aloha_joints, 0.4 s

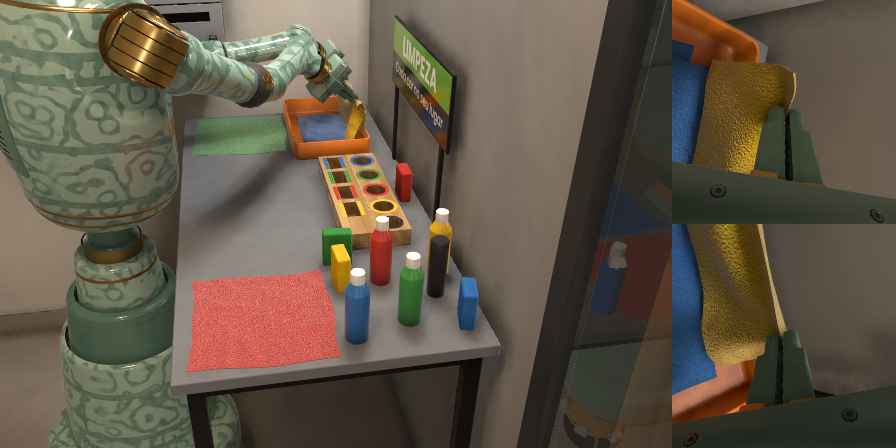R joints 61 -22 -38 36 144 66 140, 688 63 139, 75 -3 -66, 63 -28 73, 2. L joints 57 3 -21 47 11 -56 -68, 762 212 133, 76 11 -64, 64 -29 71, 2. Torso joints 348. Base. Camera -296 -1268 763, 49 70 -52, 82 -57 0
[0.998, 0.052, -0.372, 0.813, 0.198, -0.984, -1.194, 0.02, 1.058, -0.387, -0.659, 0.621, 2.507, 1.153, 2.447, 0.02, 0.348, 0.000, 0.000, 0.000]

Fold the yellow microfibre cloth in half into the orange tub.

[0.905, 0.087, -0.355, 0.951, 0.235, -1.075, -1.202, 0.01, 0.988, -0.389, -0.664, 0.702, 2.494, 1.221, 2.419, 0.01, 0.348, 0.000, 0.000, 0.000]
